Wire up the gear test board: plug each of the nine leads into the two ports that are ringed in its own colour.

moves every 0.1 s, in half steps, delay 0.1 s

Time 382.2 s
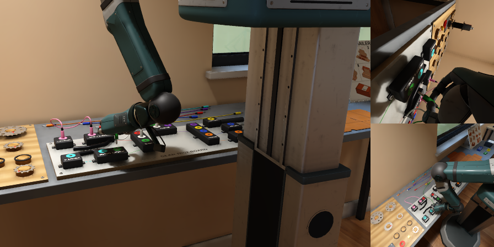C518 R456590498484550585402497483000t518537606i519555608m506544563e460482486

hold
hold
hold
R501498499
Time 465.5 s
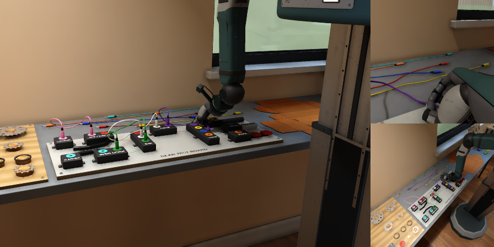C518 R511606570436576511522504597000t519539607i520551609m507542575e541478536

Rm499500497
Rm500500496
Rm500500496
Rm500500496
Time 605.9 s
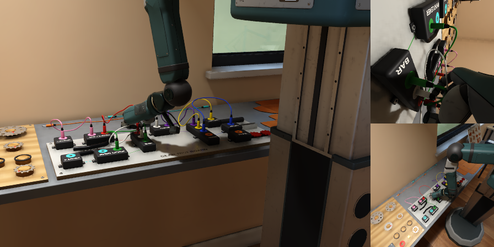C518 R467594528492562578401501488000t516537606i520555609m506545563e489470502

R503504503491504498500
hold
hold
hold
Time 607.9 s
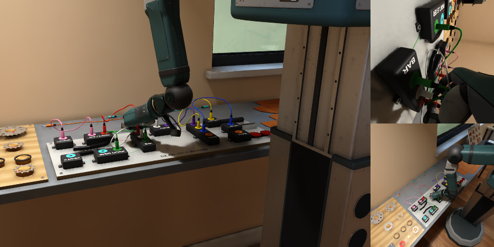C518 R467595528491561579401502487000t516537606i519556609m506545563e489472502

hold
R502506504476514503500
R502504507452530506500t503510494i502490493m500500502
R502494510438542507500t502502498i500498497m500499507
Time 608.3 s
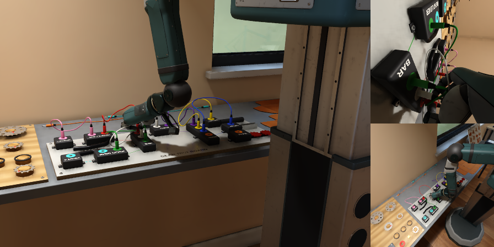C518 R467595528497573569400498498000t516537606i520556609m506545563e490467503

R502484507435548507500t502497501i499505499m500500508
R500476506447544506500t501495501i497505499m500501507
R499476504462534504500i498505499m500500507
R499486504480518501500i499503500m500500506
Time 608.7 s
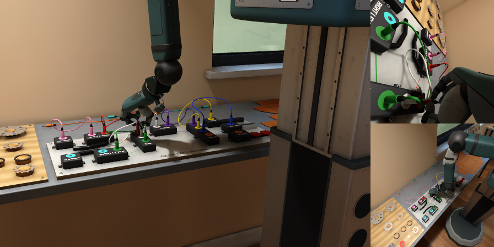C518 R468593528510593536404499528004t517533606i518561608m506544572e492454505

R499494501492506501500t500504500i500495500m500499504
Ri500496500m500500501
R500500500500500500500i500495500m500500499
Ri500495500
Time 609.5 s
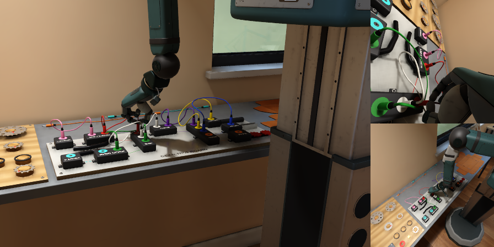C518 R468592528511594533405500531000t518537607i519554609m506543574e492453505

Rt503519487i504481486m500500497
Rt503522485i505479484m500500497
Rm500500497
R500504497m500500497
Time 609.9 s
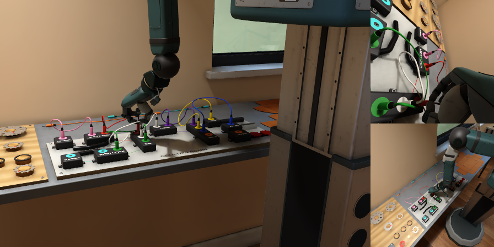C518 R468592528511594533405500531000t518537607i519554609m507544571e492453505

R500508494m500500497
R500514494m500500497
R501518496
R503522497m500500497
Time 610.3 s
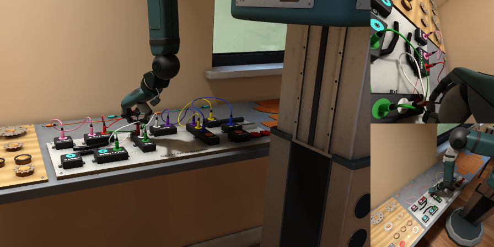C518 R468592528510594533405499531000t517537606i519554608m507544567e492453504

R504526498
R503528500t504522485m500500497
R504526498
R505526497
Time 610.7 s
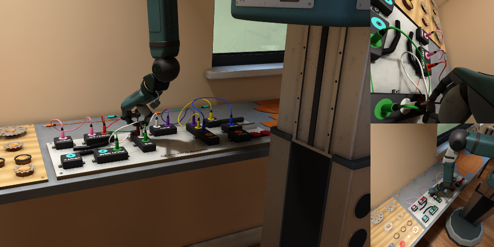C518 R467594528510594533405499531000t517536606i519554608m507544564e491455504

R504524496m500501499
R503516497
R503510500i505479486
R503508500t503517490i503485490m500500502
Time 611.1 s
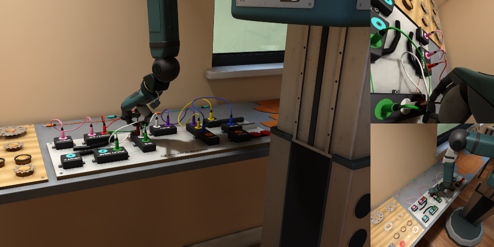C518 R467594528510594532405499531000t517536606i519554608m507545563e491455504

R503504500t502506497i501497497m500499507
R503494497500498500500t501497500i499506500m500499508
R501484493t501496501i499508500
R497484495t500495501i498508500m499500506
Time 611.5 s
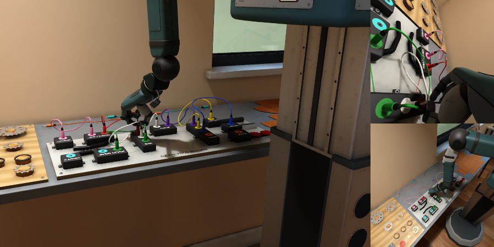C518 R468593527510594533405500530000t518536606i519556607m507543570e491454504

Ri499504500m499500502
R500500500t500499500i500501500m500500502
Ri500499500m500500501
hold
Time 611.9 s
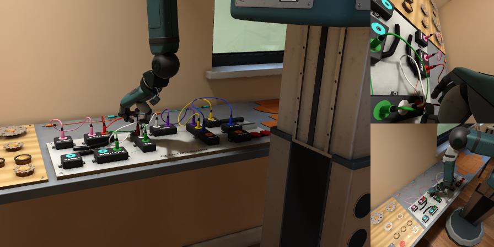C518 R467591527510594533405500530005t518532607i518562608m506543574e491452504

hold
hold
R498476493500498500500t500499500i500501500
R495448482500496500500
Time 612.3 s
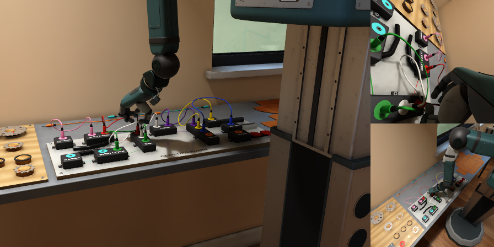C518 R467590526510594533405500530005t518532607i518562608m506543574e491451503

R490424472501492501500
R485416463501490501500t500499500
R475422438503486505500
R465436413505480510500
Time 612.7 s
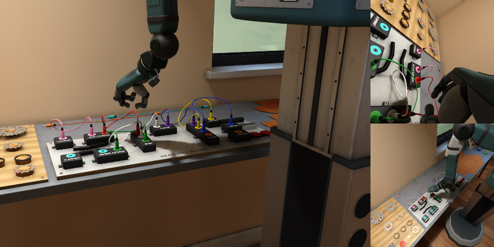C518 R464573518505594535403497523007t518531607i518563608m506543574e490435496

R457462395505474512500
R453484387507472514500
R453498387505470515500
R455502391504472514500
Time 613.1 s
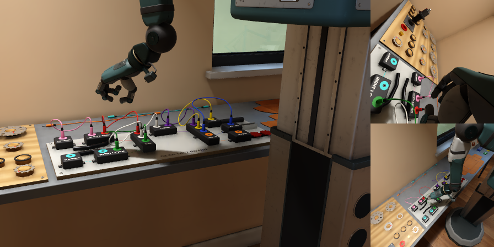C518 R454568496489592538401487503007t518531607i518563608m506543574e482434482

R460504403502476513500
R467508417501478511500
R473514434501484508500
R480518450499488504500
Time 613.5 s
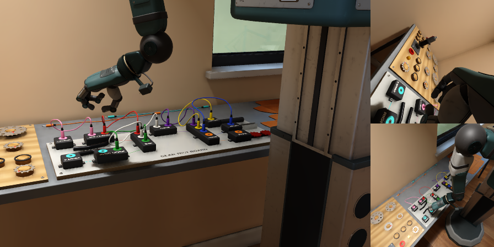C518 R448569480477590537403480488007t518531607i518563608m506543574e477437472

R488512471
R496504489500496500500
hold
R500500500500500500500
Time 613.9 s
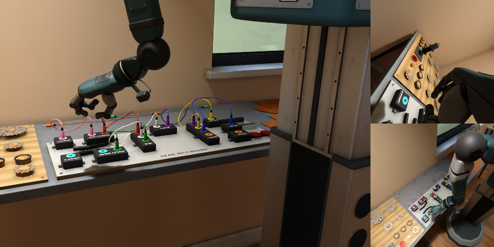C518 R446571475475590536403479484007t518531607i518563608m506543574e475440467

hold
B500500495
B500500487
R500500500 B500500475
B500500465
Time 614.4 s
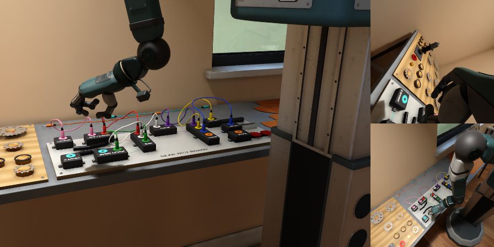C518 R446571478476590537403479486007t518531607i518563608m506543574e475440470

B500500456
R501500501 B500500448
B500500440
R500500503 B500500433
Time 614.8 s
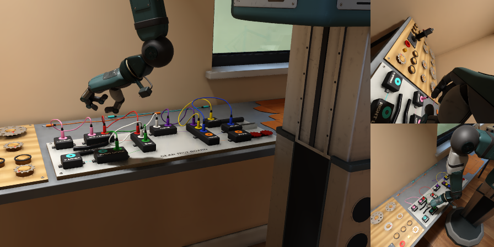C518 R450571494481590540402479500007t518531607i518563608m506543574e478440484

B500500428
B500500423
B500500420
B500500417
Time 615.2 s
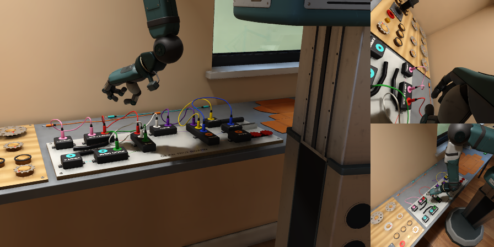C518 R462571519490590543404479521007t518531607i518563608m506543574e487440503

B500500417
B500500417
B500500418
B500500421
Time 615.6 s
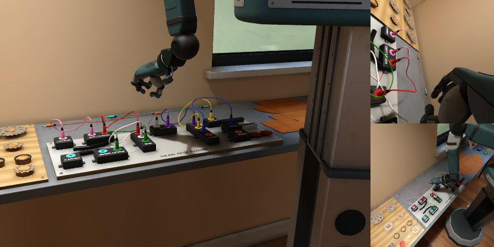C518 R480571542501590544412479543007t518531607i518563608m506543574e501440521

B500500426
B500500431
B500500437
B500500445
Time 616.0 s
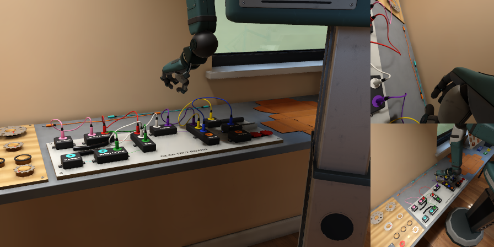C518 R498571557509590543422479559007t518531607i518563608m506543574e513440531

B500500453
B500500463
R499500499 B500500472
B500500482
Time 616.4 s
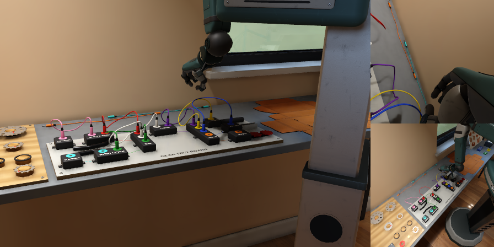C518 R515571567515590541432479570007t518531607i518563608m506543574e526440538

B500500492
hold
hold
R481502521495502503500
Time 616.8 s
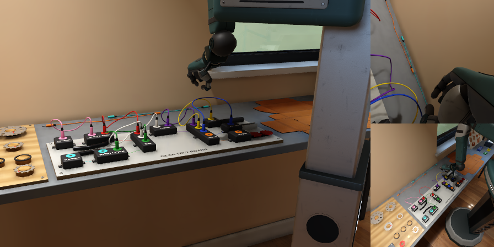C518 R517571568516590541434479572007t518531607i518563608m506543574e527441539

R460504542489504509500
R440506562485506514500
R429506574482508514500
R420508584478510516500
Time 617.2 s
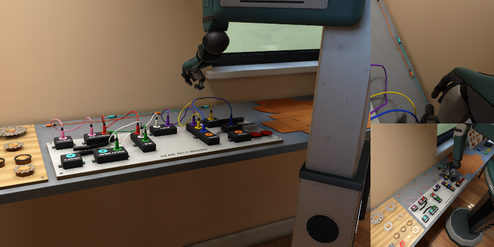C518 R508572577511594533437481576007t518531607i518563608m506543574e524439537

R412508590477514517500
R409512593477516517500
R411518592478516516500
R420540581481514513500
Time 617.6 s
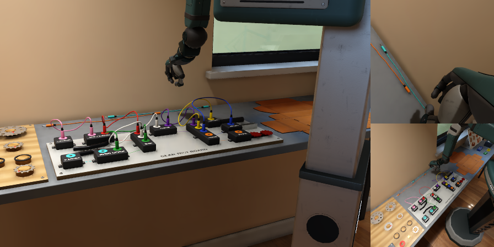C518 R490575595503599516447488584007t518531607i518563608m506543574e519445537

R433562566486512509500
R456580541492506506500
R476582521
R488572511
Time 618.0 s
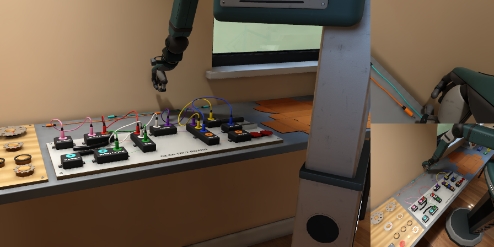C518 R477588607498600506454494588007t518531607i518563608m506543574e516465538

R495556506501500501500
R497534503
hold
hold
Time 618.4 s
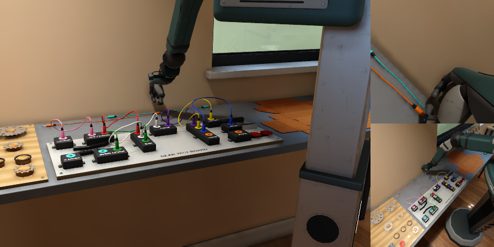C518 R476598609498600506454493588007t518531607i518563608m506543574e516475537

hold
hold
hold
R503500500
hold
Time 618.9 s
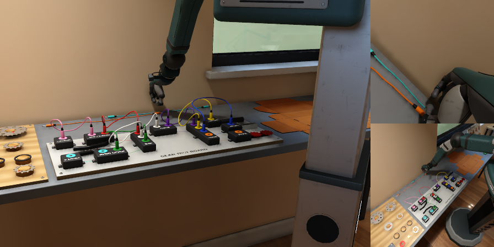C518 R476598609498600507454493588007t518531607i518563608m506543574e516475537

hold
hold
R500520500
R499538499501498499500
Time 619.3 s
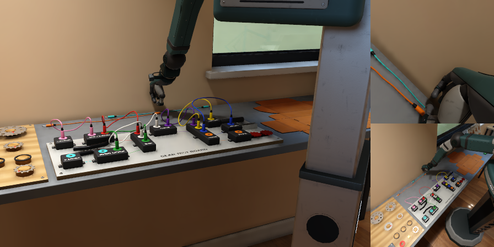C518 R476599609498600507454493588007t518531607i518563608m506543574e516476537

R499546499500496497500
R497540500
R500532500
R500522500t500505500i500495500
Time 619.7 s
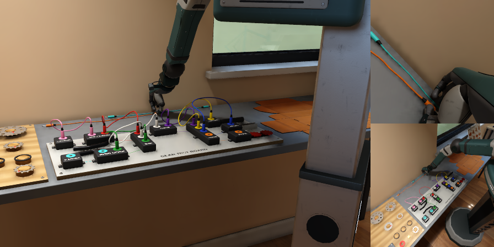C518 R476607608499600507452494588007t518531607i518563608m506543574e517484535

R500510500
hold
Ri500495500
Rt500501500
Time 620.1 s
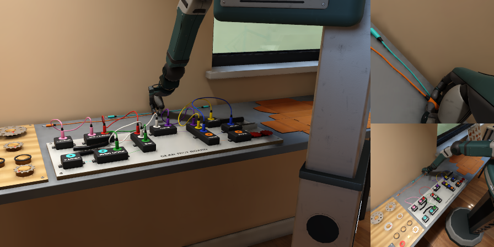C518 R476609609499600507452493588000t518536607i518559608m506543574e517488534

Rt500501500i500495501
Rt501501498i501497498
Rt501510494i502490494m500500497
Rt502517489i503484489
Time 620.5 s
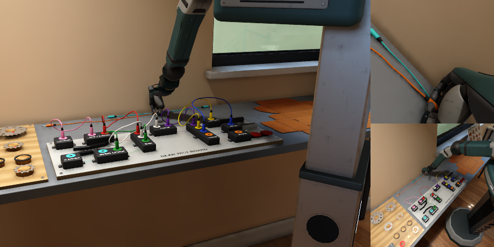C518 R476609609499600507452493588000t518536606i519556607m506543574e517488534

Rt502518489i504483489m500500497
Rm500500497
R501496499m500500497
R501490499m500500497
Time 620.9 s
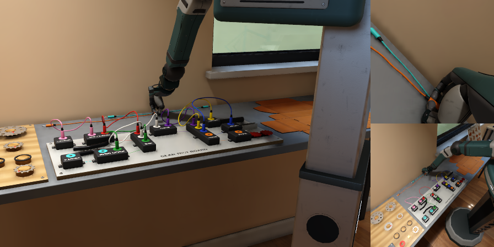C518 R476608609499600507452493588000t518538605i519556607m506543569e517487534

R501484499t502517490i504482489m500500497
R500476500
R503460500m500500497
R510442498500500500500
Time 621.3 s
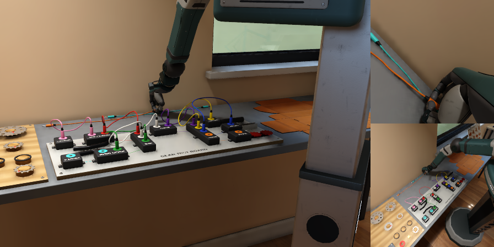C518 R476603608499600507452493588000t518538605i519555608m506543566e517481536

R520422496500502500500m500500497
R528410493500504500500
R536406489500504500500
R547408486499506499500m500501499
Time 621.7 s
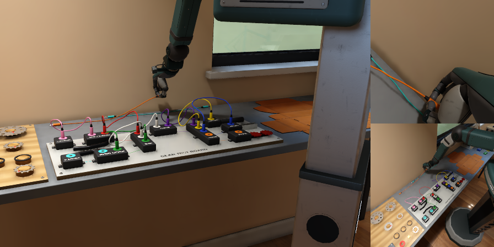C518 R481585607499600508454492589000t518538605i519555608m506543563e518459539

R567426479499510499500
R586446475499514499500
R602472470499516499500
R610486469499518499500
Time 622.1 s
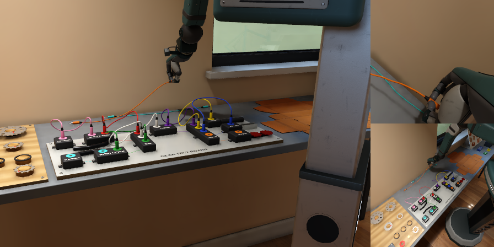C518 R498574602500600508462493592000t518538605i519555608m506544563e525443539

R614494467500518500500
R614496467500520500500
R614496467499520499500
R615496466499522499500
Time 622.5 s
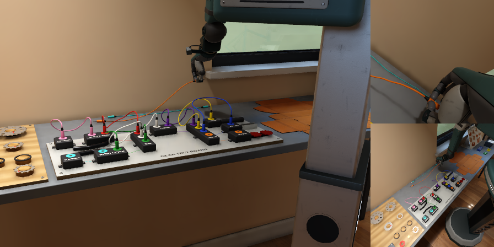C518 R521572595500600508475493597000t518538605i519555608m506544563e537437541

R612496463499522499500
R611496459500522500500
R610496453500522500500
R609498449499524499500
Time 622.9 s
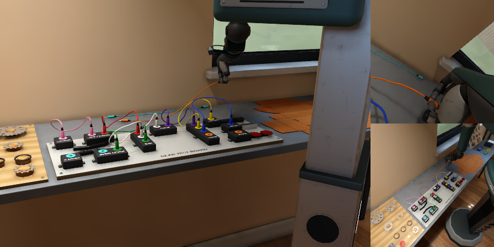C518 R541571588501600507490493599000t518538605i519555608m506544563e546434542

R607500445499524499500
R601500443500526500500
R584500435506530505500
R558500431511532512500
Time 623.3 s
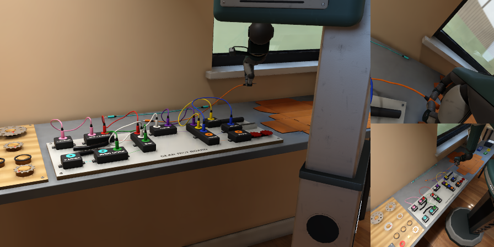C518 R564571574501600508511492599000t518538605i519555608m506544563e563433541

R507502429519534524500
R460502430528534535500
R435502432534530543500
R431504431533526548500
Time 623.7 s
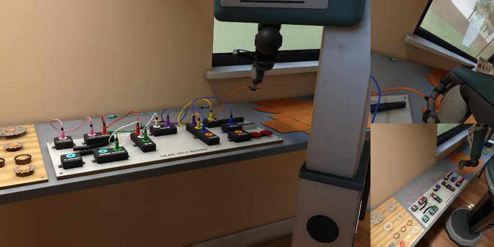C518 R558571561482594528537481591000t518538605i519555608m506544563e563443544

R428512431532522552500
R429520432530516553500
R438538443524508542500
R452554455516502530500
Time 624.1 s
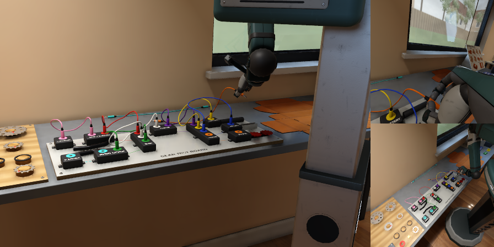C518 R544574548457576548555480581000t518538605i519555608m506544563e553468547

R467558471508498518500
R479552481503496508500
R490530494
R496510499
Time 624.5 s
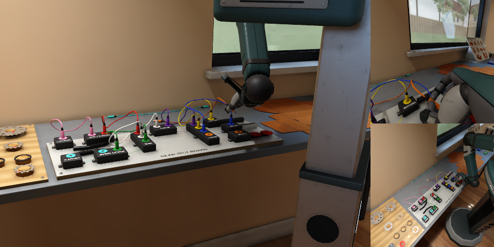C518 R539584543450570551555481581000t518538605i519555608m506544563e548483544

hold
R500500500
hold
hold
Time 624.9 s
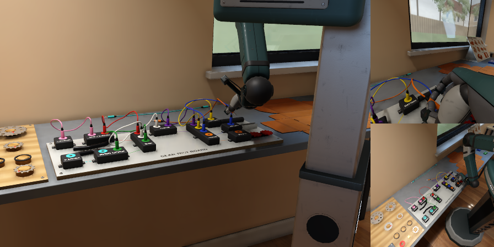C518 R539584543450570550555481581000t518538605i519555608m506544563e548483544

hold
hold
hold
hold
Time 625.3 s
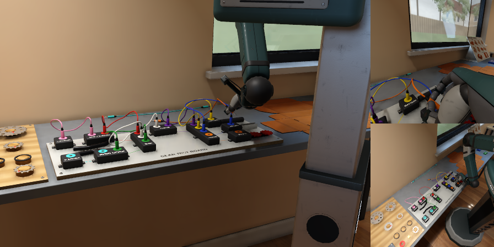C518 R539584543450570550555481581000t518538605i519555608m506544563e548483544

hold
hold
hold
hold
